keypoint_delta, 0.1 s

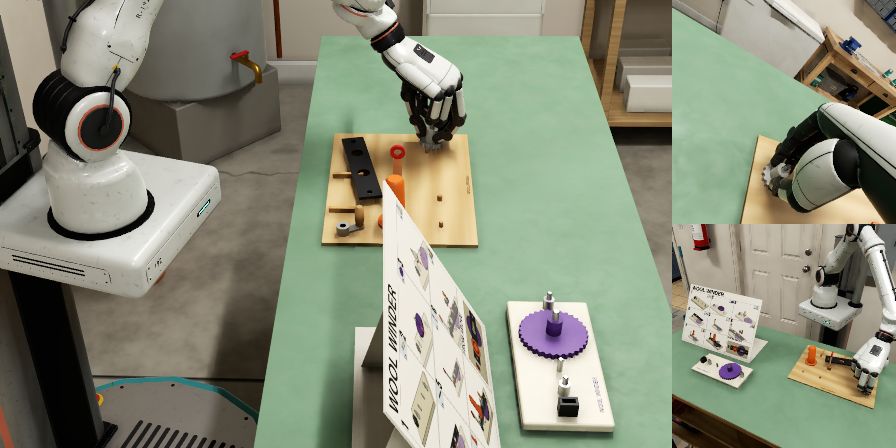R 158 941 1619, 0 100 0, 94 0 -34, 11, tips 21 50 176, 34 82 178, 9 83 178, -14 58 84, -30 58 76. Base. Camera 981, -1 58 81, 100 2 0

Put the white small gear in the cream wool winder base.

R500492500510500496489500504t502511497i498493498m500495498r499501497l500501498 B500500500
